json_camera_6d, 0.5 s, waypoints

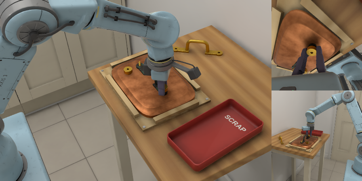R 72 -2 983, 9 74 67, -24 67 -71, 24. Camera 709, -8 -74 -67
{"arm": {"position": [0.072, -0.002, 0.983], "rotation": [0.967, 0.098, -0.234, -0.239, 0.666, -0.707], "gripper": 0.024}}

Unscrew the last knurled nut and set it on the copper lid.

{"arm": {"position": [0.076, -0.003, 0.983], "rotation": [0.995, -0.100, -0.017, 0.054, 0.665, -0.745], "gripper": 0.039}}
